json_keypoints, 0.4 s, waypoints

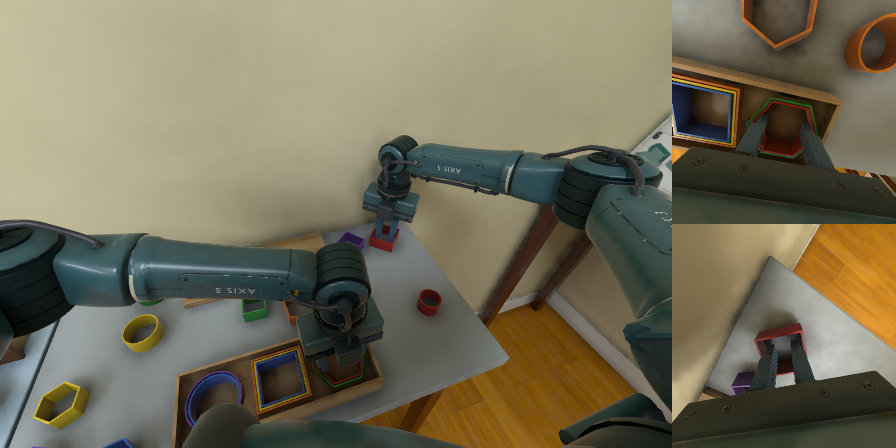R 551 -299 23, 1 1 -100, -69 -72 -2, 20. L 305 -100 31, 0 0 -100, -1 -100 0, 46. Base. Camera 109 -27 503, 71 -24 -66, -32 -95 0
{"right": {"points": [549.8, -301.0, 143.2, 564.8, -284.8, 23.5, 537.0, -313.9, 22.9]}, "left": {"points": [304.9, -99.1, 150.8, 304.5, -132.8, 30.9, 304.9, -66.4, 30.7]}, "base": [0.0, 0.0, 0.000]}

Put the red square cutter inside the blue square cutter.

{"right": {"points": [549.6, -300.9, 140.2, 570.5, -278.5, 20.7, 531.0, -319.9, 19.7]}, "left": {"points": [305.4, -98.7, 150.9, 304.6, -127.0, 31.1, 304.9, -72.0, 30.7]}, "base": [-0.6, 0.3, 0.000]}
